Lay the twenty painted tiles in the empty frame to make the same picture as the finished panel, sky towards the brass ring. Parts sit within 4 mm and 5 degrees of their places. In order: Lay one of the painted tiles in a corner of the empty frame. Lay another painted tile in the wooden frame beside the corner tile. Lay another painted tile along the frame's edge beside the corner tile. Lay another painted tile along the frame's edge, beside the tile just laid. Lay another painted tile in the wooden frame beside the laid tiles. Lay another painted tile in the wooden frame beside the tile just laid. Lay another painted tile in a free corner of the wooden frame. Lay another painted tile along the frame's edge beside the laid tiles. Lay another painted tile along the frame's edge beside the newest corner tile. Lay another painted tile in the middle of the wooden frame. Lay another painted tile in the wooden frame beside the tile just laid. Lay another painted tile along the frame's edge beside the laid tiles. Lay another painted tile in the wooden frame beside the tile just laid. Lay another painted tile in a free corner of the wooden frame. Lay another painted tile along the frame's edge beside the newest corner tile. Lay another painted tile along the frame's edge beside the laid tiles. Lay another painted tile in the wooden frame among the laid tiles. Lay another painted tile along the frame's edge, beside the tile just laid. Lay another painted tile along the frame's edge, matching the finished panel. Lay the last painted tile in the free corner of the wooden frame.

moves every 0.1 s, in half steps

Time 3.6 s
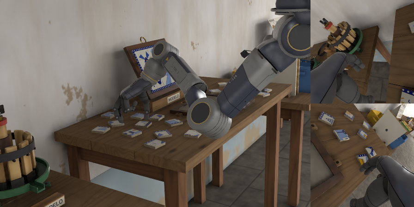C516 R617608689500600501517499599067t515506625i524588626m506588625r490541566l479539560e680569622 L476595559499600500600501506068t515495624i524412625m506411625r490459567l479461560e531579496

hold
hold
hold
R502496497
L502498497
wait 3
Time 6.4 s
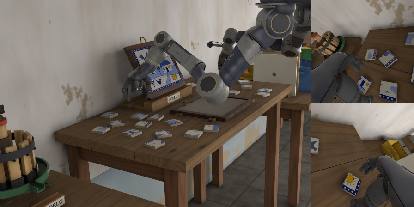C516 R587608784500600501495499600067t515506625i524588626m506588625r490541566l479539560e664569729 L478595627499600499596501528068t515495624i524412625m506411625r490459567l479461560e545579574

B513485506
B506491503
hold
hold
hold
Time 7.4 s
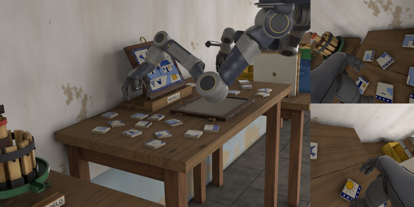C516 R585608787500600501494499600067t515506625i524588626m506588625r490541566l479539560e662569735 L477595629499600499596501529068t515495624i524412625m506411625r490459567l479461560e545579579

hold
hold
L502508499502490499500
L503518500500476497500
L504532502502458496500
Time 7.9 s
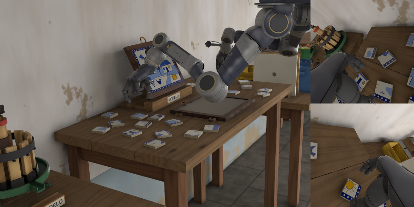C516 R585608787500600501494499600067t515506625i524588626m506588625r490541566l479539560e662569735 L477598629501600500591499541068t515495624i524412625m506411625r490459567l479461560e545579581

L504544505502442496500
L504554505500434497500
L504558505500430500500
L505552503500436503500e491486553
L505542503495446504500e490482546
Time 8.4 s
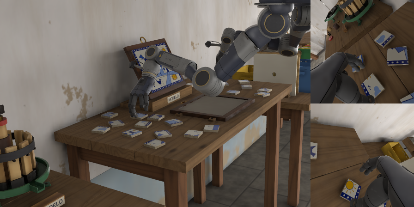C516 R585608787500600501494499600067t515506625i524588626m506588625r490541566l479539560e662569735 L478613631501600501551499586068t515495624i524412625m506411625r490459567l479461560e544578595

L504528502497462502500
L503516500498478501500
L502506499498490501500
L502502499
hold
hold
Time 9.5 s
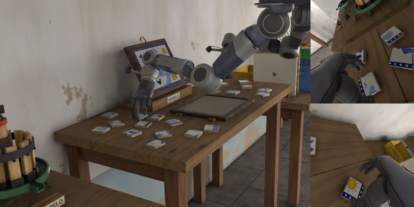C516 R587616788500600501494499600067t515506625i524588626m506588625r490541566l479539560e662572733 L478617631500600499537501593068t515495624i524412625m506411625r490459567l479461560e543575600

R503536500
R502536499e496506495
R502530499
R502518499
hold
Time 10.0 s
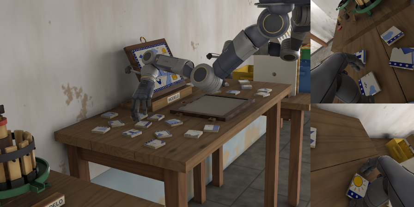C516 R587624789500600501494499600068t515505625i524588626m506588625r490541566l479539560e662574731 L479617631500600499537501593068t515495624i524412625m506411625r490459567l479461560e543575600

hold
hold
Rt501503500i500497500m500496500
R500504497500500500500t501511500i500490500m500488500
Ri500490500
Rt501511500i500491500m500495500
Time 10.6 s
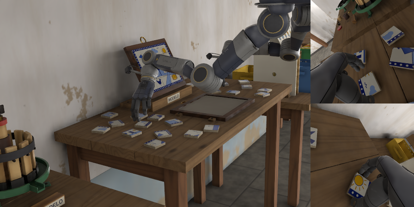C516 R587624789500600501494499600055t514509625i524580626m506579625r490541566l479539560e662574731 L479617631500600499537501593068t515495624i524412625m506411625r490459567l479461560e543575601

Rt501509500m500496500
Rt501509499i500496499m500495499r500500499l500500499
Rt502520497i499491498m500490497r500500497l500500497
Rt502529495i499487497m500487496
Rr500500497l501500497
Rt503531494i499486498m500485497r500500497
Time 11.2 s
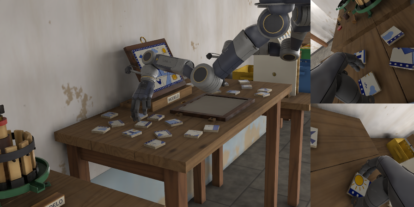C516 R586624789500600500494500600050t514511624i524576625m506576625r490540563l479540557e662574731 L478617631500600499537501593068t515495624i524412625m506411625r490459567l479461560e543575601

Rl501501498
R504500499r500500497l500500498
R502484496499498498500m499486496l500500498
R498466488494492499500t502530494r500500497l500500498
R489454473490474500500t502528495i498487498m499487496l500501498
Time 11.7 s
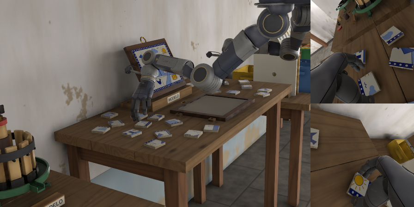C516 R586621788500600498491502600049t515512624i524576625m506576626r491540559l479540553e663573732 L478617631500600499537501593068t515495624i524412625m506411625r490459567l479461560e543575601

R481450454486454498500t502526496i498488498r499501498l500501498e514478514
R469454432482436494500t502524496m500488496e509474518
R463464417483424491500i499489498m500489497r500501499l500501499e499474518
R459478410484418490500t501523497r500501499
R458488408488416492500
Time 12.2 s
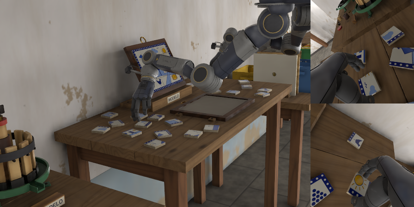C516 R578611769512598487436518575050t515511624i523576626m506576625r490541557l478542551e664567736 L479617631500600499537501593068t515495624i524412625m506411625r490459567l479461560e543575600

R460494407492416493500
R461496406496416495500t501525496m500488497r500501499e473486508
R463498405499416498500e471488508
R464500406500416503500t502526496i499488498e470496504
R467502406499416506500e469500499
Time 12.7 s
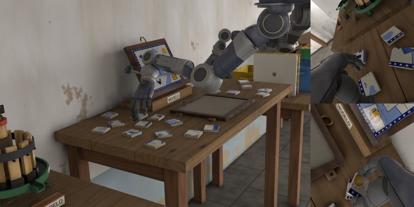C516 R567611743522597499403522504050t515511624i524576625m506576626r490543556l478542551e658565738 L479617631500600499537501593068t515495624i524412625m506411625r490459567l479461560e543575600

R467500406499416511500e466504496
R468502408494418515500e463508491
R469506412492420516500e459510490
R472512423490428516500e458512485
R477518436487440516500e459512484
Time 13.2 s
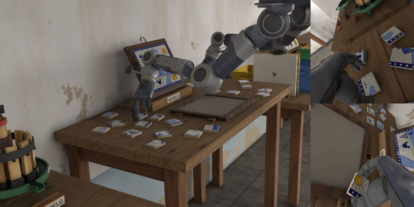C516 R557613719507600506426509434050t515511624i524576626m506576626r490543556l478542551e648567735 L478617631500600499537501593068t515495624i524412625m506411625r490459567l479461560e543575600

R486522457489456512500
R493522475491474507500
R497512487495488504500
hold
hold
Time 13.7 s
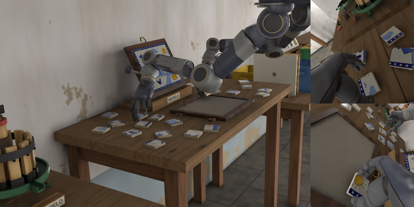C516 R554617712500600500443500418050t515511624i524576626m506576626r490543556l478542551e643569733 L478617631500600499537501593068t515495624i524412625m506411625r490459567l479461560e543575600

hold
hold
hold
R503500500
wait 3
R511500491498494501500 L506506495500498500500
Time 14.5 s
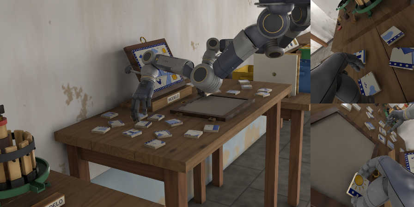C516 R555617712500600500443500418050t515511624i524576626m506576626r490543556l478542551e643569733 L478617631500600499537501593068t515495624i524412625m506411625r490459567l479461560e543575600

R520504484498490501500 L511516494
R516510488500492500500 L509518495
R506516495 L505518496501500502500
R502516499 L503526498
R499510498 L503530498
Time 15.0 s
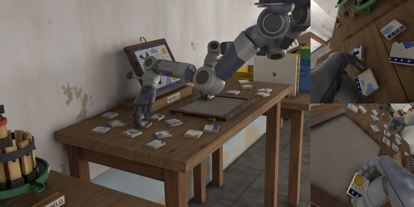C516 R557621710500600499447499415050t515511624i524576626m506576626r490543556l478542551e645571731 L480624630500600499537501593068t515495624i524412625m506411625r490459567l479461560e545578600

R497504500 L502518499
R495500504
Lm501500500
Rt500525496i499489498m499488496
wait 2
R500500500500500500500
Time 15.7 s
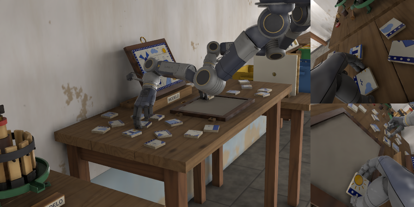C516 R556621711500600499447499415050t516511625i524576626m506575625r490543556l478542551e643571731 L480624630499600500536501593068t515495624i524412625m506411625r490459567l479461560e545578600

hold
hold
R500498500
Rt499515498i500493499m500493498 Lt500493500i500507500m500507500
R498500501t500503500i500499500m500499500 L502506499500498500500t500488500i500512500m500512500
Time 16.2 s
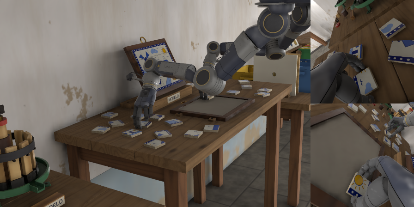C516 R556621711500600499447499415050t516511624i524577626m506576625r490543556l478542551e643571731 L480624630499600500536501593064t515494624i524416625m506414625r490459567l479461560e545578600

R497498502503502500500t500499500i500501500m500501500 Li500512500m500512500
R498496501506502498500t500498500i500502500m500502500 Lt501489500i500505500m500505500
R497494500511502494500t499497500i500503500m500503500 Lt501500500i500501500
R496492495517504489500t499494500i500507500m500508500r500499501l500499501 Lt501491499i500504499m500503499r500500499l500500499
R498490497520506487500i499509500m500510500r500497503l500500503 Lt502480498i499510499m500509498r500500497l500500497
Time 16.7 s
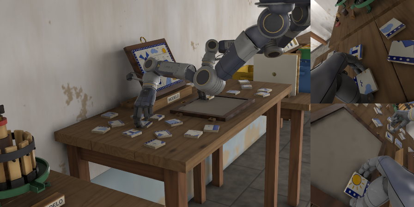C516 R556620711506599509445511417063t516506625i524583626m506583626r490542557l478541552e641569732 L480624631499600500536500593052t514490624i524423625m506422625r490459566l479461559e545578600

R502492506517506489500t499498500r500498506l500499503 Lt503470495i499514498m500513497
R510494515511504494500l501497504 Lr500500497l501500497
R517498525r500500503l501498504 L502506496t503469494i499515497m499514497r500500497
R518500529r500500502l501499504 L502506496499502498500l501499498
R513500523r500500502 Lr500500497l500500498
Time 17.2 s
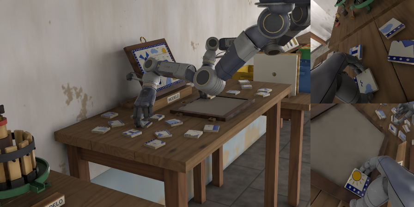C516 R559619717510598515444518419069t515505625i523588626m506588625r490540563l479539558e642566734 L480624630499600500537500593049t515488624i524424625m506424625r490460561l479460555e545578600

R509500511r500500502 L503498498
Rr500500502l500500501 L504480499502504499500t502470494r500500497l500500498
R503494500i500498500r500500502l500500501 L511462507504514499500
R502478499m500498500e493484508 L523452520508530497500t501472495i499514498m500513497r499499498l500499498
R504466499500506500500i500497500m500497500 L537454534511550494500r499499498
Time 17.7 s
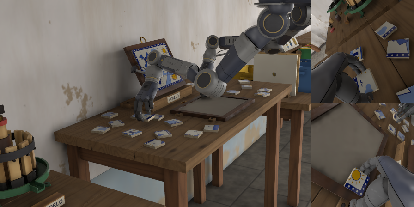C516 R559616718510598515443519420069t515505625i523589625m506589625r490540566l479539559e643565735 L483617634502600504552495585049t515488624i524424625m506424625r490459558l479460552e546579597

R512464506498516501500 L549460546513568490500t501473495i499513498m500512497l500499499
R522468518497528502500i500499500m500499500 L553468555511578488500t502474496r500499499l500499499
R535482531498546501500i500501500m500501500 L556482558508580488500t502476496i498512498m499511497e510512477
R545496538500562500500 L554492559506582488500r500498499
R553500545500570500500e575520492 L554496559504582489500t502477497
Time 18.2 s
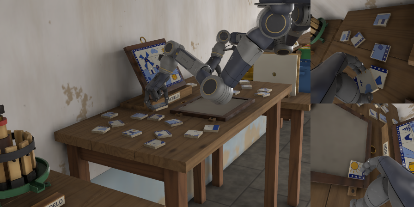C516 R568611726515599509415517450069t515505625i523588625m506588625r490540566l479539560e655567736 L498611650518598504595482525049t514488624i523424626m506423625r490457556l478459551e551584590

R554498549500574497500e573516488 L556496561503582490500m500511497
R556498548502574493500e557514485 L558498561501582492500
R553498547501574492500e546510487 L558498561501580494500t502474496m500512497
R554498549499576493500 L558498561500580497500
R557498549501576494500 L558498561500582500500
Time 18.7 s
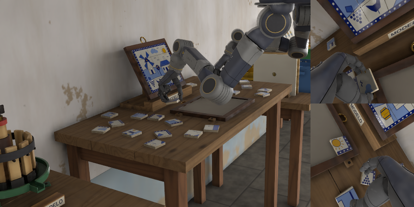C516 R584611739522598496404522519069t515505625i523588625m506588625r490540566l479539560e672571732 L515611667520597488584476451049t514488624i523424626m506424625r490457556l478459551e550584590

R557498549500576497500 L560500560502582503500
R557498549500574500500 L560500557505582503500e489488509
R559500548501574502500 L562500556505582503500
R559502545505574503500e529520469 L559502555507580502500
R559502545508574507500e525522467 L559502555511580501500
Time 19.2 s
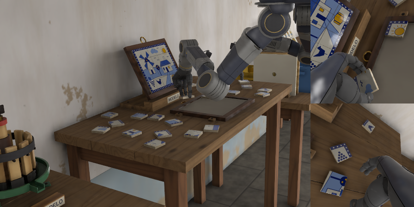C516 R600611753511598485441519578069t515505625i523588625m506588625r490540566l479539560e682577723 L531611683504598482524482405049t514488624i523424626m506424625r490457556l478459551e547581594

R559502545511576507500e515526465 L561502554514582502500
R559504542514576504500e507526467 L559502552516582500500
R555506541517570502500e499522470 L555506551516576498500
R547510534517562502500e493520475 L546512545516566495500
R538516526516550500500e492518481 L535518534515554493500
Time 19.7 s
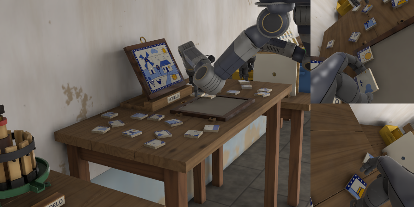C516 R614613765499600495502505600069t515505625i523588625m506588625r490540566l479539560e684584713 L546614698498600496455496411049t514488624i523424626m506424625r490457556l478459551e545577603

R525520516512534498500 L523522520511538494500
R513518507509518498500 L513518510508522497500
R506510501 L507508502
R503502498502502499500
R500498497
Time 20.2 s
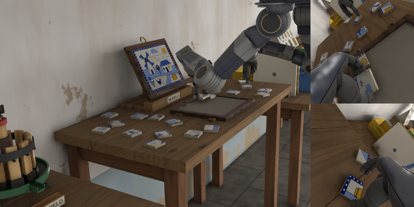C516 R617617767500600500514500599069t515505625i523588625m506588625r490540566l479539560e683587710 L549617700500600501443501418049t514488624i523424626m506424625r490457556l478459551e546577606

hold
hold
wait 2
R501498494
hold
hold
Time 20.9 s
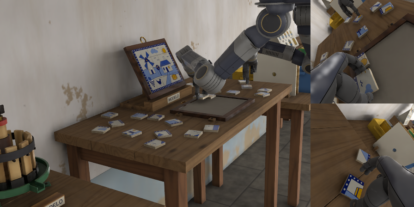C516 R617617767500600500514500599069t515505625i523588625m506588625r490540566l479539560e683587710 L548617700500600501443501418049t514488624i523424626m506424625r490457556l478459551e546577606

L499510498
L499522498
L500520497
L500512497
L497506500
